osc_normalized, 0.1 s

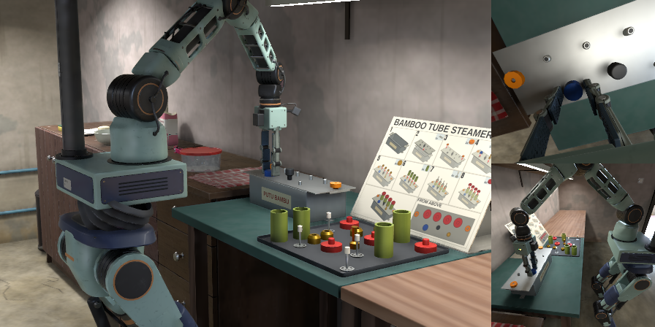R 547 215 897, 0 0 -100, -8 -100 0, 43. Base. Camera -650 -1540 1283, 53 83 -17, 84 -54 -1

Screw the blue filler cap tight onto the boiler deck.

[0.000, -0.003, -0.001, 0.003, -0.002, 0.334, 0.38, 0.000, 0.000, 0.000]
